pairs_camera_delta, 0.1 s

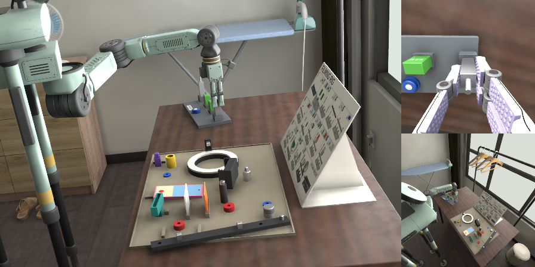R 59 -121 1948, 13 92 37, 23 34 -91, 20. Base. Camera 1497, -11 -92 -38

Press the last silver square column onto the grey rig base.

position x=-1 y=-2 z=-2 rotation rx=+0.0 ry=+0.2 rz=+0.0 grip=+10 | base forward=+0 left=+0 turn_left=+0.0
